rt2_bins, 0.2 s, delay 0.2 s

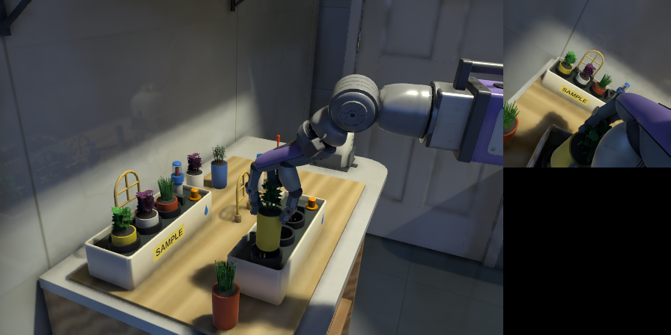R 604 273 165, -1 9 -100, 99 12 0, 37, tips 15 19 122, 24 70 123, 7 71 123, -8 28 64, -17 31 56. Camera 230 766 519, 59 -70 -41, -75 -66 3

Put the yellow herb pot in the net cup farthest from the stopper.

0 130 129 122 123 130 128 194 128 128 128 128 128 128 128 128 128 128 128 128 128 128 128
